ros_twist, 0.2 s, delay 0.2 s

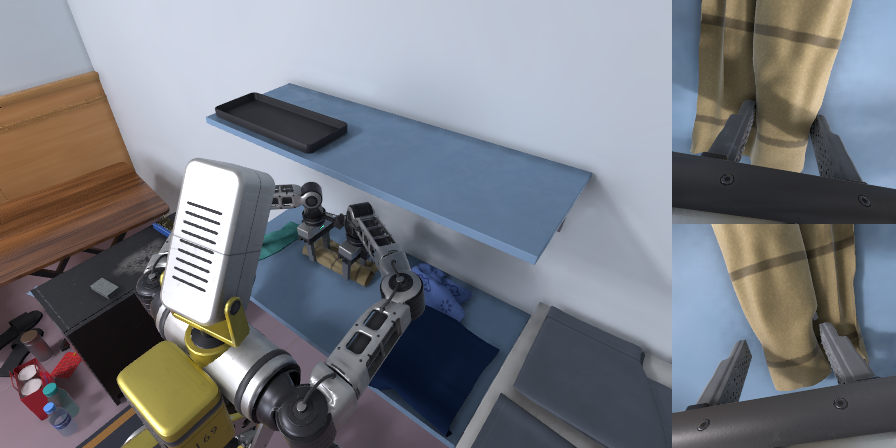R 513 40 27, 0 9 -100, 100 -1 0, 67. L 510 176 16, 0 -9 -100, -100 1 0, 53. Base. Camera -152 -477 873, 59 51 -63, 64 -76 -3

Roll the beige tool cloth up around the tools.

right_twist: {linear: {x: 0.010, y: 0.014, z: -0.008}, angular: {x: 0.06, y: 0.00, z: 0.00}}
right_gripper: {position: 0.074}
left_twist: {linear: {x: 0.000, y: 0.000, z: 0.000}, angular: {x: 0.00, y: 0.00, z: 0.00}}
left_gripper: {position: 0.053}
cmd_vel: {linear: {x: 0.000, y: 0.000}, angular: {z: 0.00}}
